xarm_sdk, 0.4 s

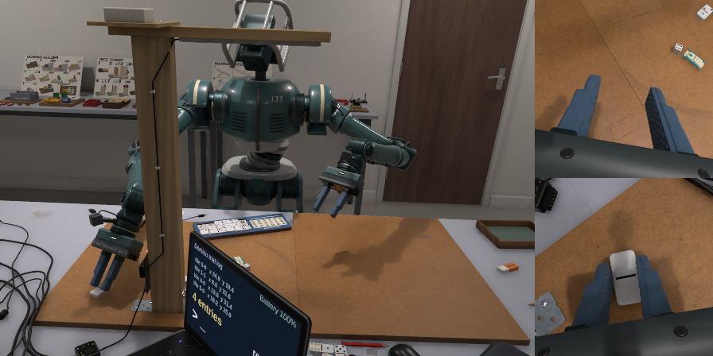R 737 -330 39, 58 -28 -76, -43 -90 1, 24. L 523 207 155, 60 -47 -65, -62 -79 0, 44. Base. Camera 1583 71 646, -93 -2 -36, -3 100 3
right.set_servo_cartesian([737.4, -330.3, 38.7, 179.5, -40.1, -25.0])
right.set_gripper_position(187)
left.set_servo_cartesian([522.9, 206.7, 155.1, -179.8, -49.6, -38.4])
left.set_gripper_position(341)
base.move(0.0, 0.0, 0.0)

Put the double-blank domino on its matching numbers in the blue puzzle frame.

right.set_servo_cartesian([698.8, -310.7, 63.9, 179.8, -40.2, -19.4])
right.set_gripper_position(163)
left.set_servo_cartesian([522.9, 206.8, 155.2, -179.7, -49.7, -38.5])
base.move(0.0, 0.2, 0.0)
